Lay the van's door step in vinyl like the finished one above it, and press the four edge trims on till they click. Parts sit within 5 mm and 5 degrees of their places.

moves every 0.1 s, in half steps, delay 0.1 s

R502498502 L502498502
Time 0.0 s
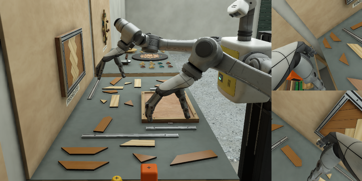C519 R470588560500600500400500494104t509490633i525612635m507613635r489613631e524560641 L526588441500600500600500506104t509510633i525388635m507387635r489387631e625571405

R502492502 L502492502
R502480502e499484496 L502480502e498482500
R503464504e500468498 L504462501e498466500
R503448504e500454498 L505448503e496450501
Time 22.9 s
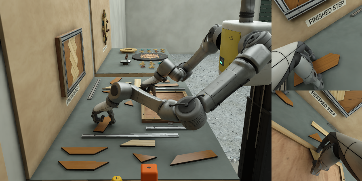C519 R517638611501599511401499517016t516528623i518571624m507548568r489547560e582615676 L459644544504598520598500478033t514483624i516416625m507453580r489457571e552600473

Rt500501500i500499500 Lt501495498i500505498
Rt500499500i500501500
Li501504500
Rt500498500i500502500 Lt500498500i500505500
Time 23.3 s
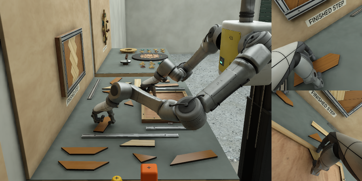C519 R517638611501599511401499517016t516527623i518572624m507548568r489547560e582615676 L459643544504598520598500478026t515479622i517421624m507453580r489457571e552600473

Rt499496500i499505500m500499505r500498504 Lt500502501i500501500
Rt499493500i499508500m500498508r500497507 Lt500499500i501503499
Rt499491501i499510500m500499509r500497507 Lt500497500i501504499m500500497r500500498
Rt498493502i499508501m500500507r500499506 Lt500496499i501505499r500500497
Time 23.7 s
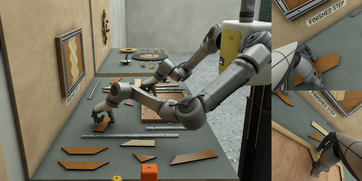C519 R517638611501599511401499517026t515521623i517580624m507547575r489543566e582615676 L459643544504598520598500478026t515480623i517422623m507452579r489457571e552600473

Rt499496501r500500505 Lt500495499i500506499m500500497r500500497
Rm500500503 Lt500494499m500500497r500500497
Lt501493498i501507498m500500497r500499497
R502496498 Lm500500497
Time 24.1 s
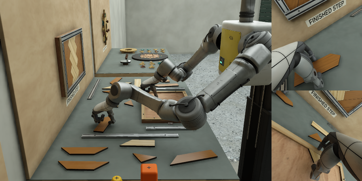C519 R517638611501599511401499517032t514517624i516584625m507547580r489543571e582615676 L459643544504598520598501478026t515480623i517423624m507452575r489456567e552600473

R502490498 L502496500t500491498i501508497m500500497r500499498
R502478498 L502492500
R500464500500498500500 L502484500t501490498i501510497m500500497r500499497
R496458500500490500500 L502474498t501489498i502511497
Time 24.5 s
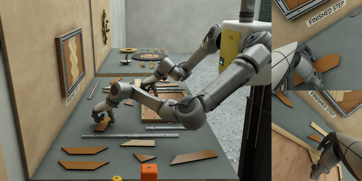C519 R517635611501599511401499516032t514517624i516585625m507547580r489543571e580614675 L459642544504598520598500478026t515480622i517423624m507452572r489455564e552600473

R488466499500478500500 L502462498t501488498m500499497
R482476500500464500500 L506450501500502500500t501487498i502512496r500499498e485474490
R476484502500454500500 L518444504500510498500t501487498m500499498
R472486503500448500500 L534446505500520500500t501488498
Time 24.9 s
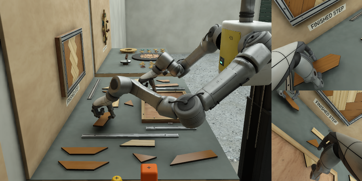C519 R513629611498599511400499494032t514517624i516585625m507547580r489543571e578607682 L460633544505598520597500476026t515480623i517423624m507451569r489454561e550596470

R468490503500442500500 L557460510500536500500t501488497r500500499
R468492503498438502500e501434552 L579476514500548500500
R468496503498436502500 L593488517500558498500
R468496503498436500500 L599494518500562498500
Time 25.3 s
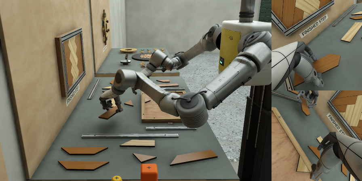C519 R506628612494599510412500452032t514517624i516585625m507547580r489543571e578595692 L475628547510598517585500447027t515480623i517423624m507451568r489454560e552593462

R468496503498436500500 L599496518502564498500
R470498503498436500500 L601500518502564498500
R472498503498438500500 L601500518502562498500
R474496501498438500500 L603498520500562498500
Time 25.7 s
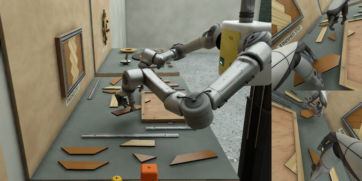C519 R499628612491599507442500419033t514517624i516585625m507547580r489543571e574581697 L495628551517598512554501416027t515480623i517423624m507451568r489454560e554590455

R476498502498436500500 L603498520500564498500
R478498502500436500500 L603498520500564496500
R478498502500438500500 L603498520500564496500
R480496500500438500500 L603496520502564498500
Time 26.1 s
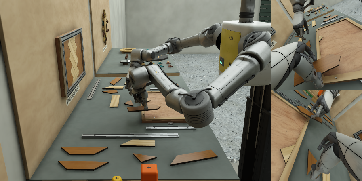C519 R494628612489599502483500401033t514517624i516585625m507547580r489543571e565572695 L516628556521598503513500401027t515480623i517423624m507451568r489454560e553588455

R484496500500436500500 L601496520502562498500
R486496499500436500500 L603498520500562498500
R488498499500436498500 L605498520500564496500
R490498497502436498500 L602500522500564496500
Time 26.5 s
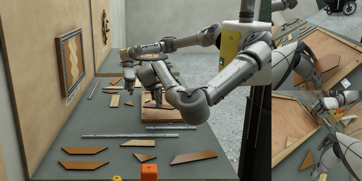C519 R490628612489599496528499404033t514517624i516585625m507547580r489543571e556571688 L536628560520598494469501405027t515480623i517423624m507451568r489454560e550588460

R492498497502436500500 L599504520500560498500
R494498497502436500500 L593508517500556498500
R496498498502436500500 L579514514500548498500
R496498498502438500500 L559522512500536498500
